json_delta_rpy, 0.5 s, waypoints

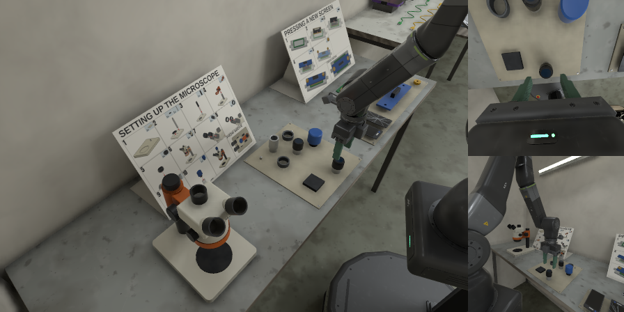R 375 -168 883, 0 0 -100, -40 -91 0, 58. Base. Camera 443 575 1564, 25 -65 -72, -94 -33 -3

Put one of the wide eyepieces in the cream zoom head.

{"arm": {"position": {"x": 0.7, "y": 1.2, "z": -59.1}, "rotation": {"roll": -0.3, "pitch": 0.0, "yaw": 0.0}}, "base": {"forward": 0.1, "left": 0.1, "turn_left": 0.0}}
